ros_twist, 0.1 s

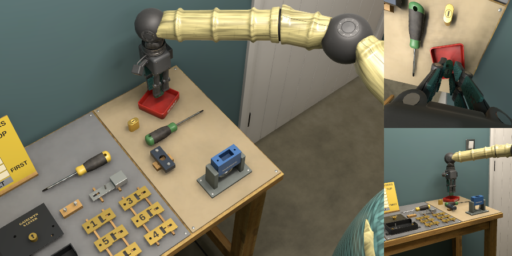R 824 310 86, -1 -1 -100, 95 30 -1, 18. Camera -180 530 1262, 57 -18 -80, -31 -95 0

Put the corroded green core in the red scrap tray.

twist: {linear: {x: 0.003, y: 0.004, z: -0.016}, angular: {x: 0.00, y: 0.00, z: 0.00}}
gripper: {position: 0.007}
